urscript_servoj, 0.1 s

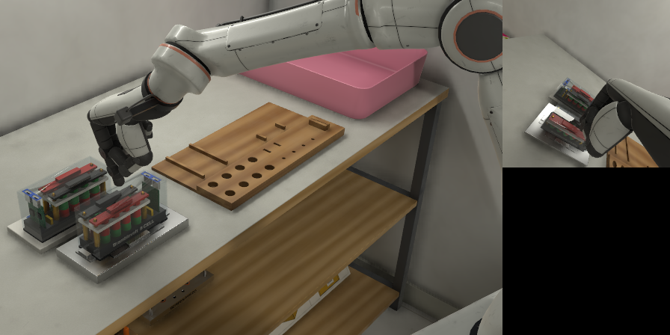R joints -37 20 92 -32 37 25, 632 395 919, 2 1 -100, 95 30 3, 0, tips 32 64 116, 24 70 177, 9 62 106, -15 57 94, -32 55 85. Torso joints 393. Camera -343 787 1604, 70 -47 -54, -54 -84 4
servoj([-0.6396, 0.3576, 1.6125, -0.5584, 0.6493, 0.4384])
rq_move(255)
set_thumb([0.032, 0.064, 0.116])
set_index([0.024, 0.070, 0.177])
set_middle([0.009, 0.062, 0.106])
set_ring([-0.015, 0.057, 0.094])
set_little([-0.032, 0.055, 0.085])
set_torso([0.393])

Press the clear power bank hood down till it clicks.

servoj([-0.6334, 0.3525, 1.6332, -0.5563, 0.6297, 0.4451])
set_thumb([0.031, 0.062, 0.114])
set_index([0.024, 0.068, 0.177])
set_middle([0.008, 0.062, 0.106])
set_little([-0.031, 0.055, 0.084])
